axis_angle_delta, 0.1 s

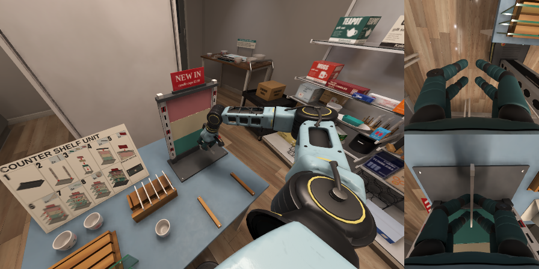R 494 -395 882, 26 3 -97, 4 100 4, 0, tips 19 -7 130, 19 7 131, -19 6 131, -19 -7 131. L 205 499 984, 0 0 -100, 0 -100 0, 12, tips 19 15 131, 19 -14 131, -19 -14 131, -19 14 131. Base. Head -40 40. Camera 117 -55 1385, 59 -49 -64, -64 -77 0

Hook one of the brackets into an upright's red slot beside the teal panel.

right position: 0.6 -7.0 -1.0; rotation: -0.94 -0.02 -0.34 1.4; thumb: 0.0 2.0 -1.2; index: 0.0 -3.1 -2.2; middle: 0.0 -3.1 -2.2; ring: 0.0 3.0 -2.1
left position: 0.0 0.0 0.0; gripper: 1.3; thumb: 0.0 0.0 0.0; index: 0.0 0.0 0.0; middle: 0.0 0.0 0.0; ring: 0.0 0.0 0.0
base: 0.0 0.0 0.0
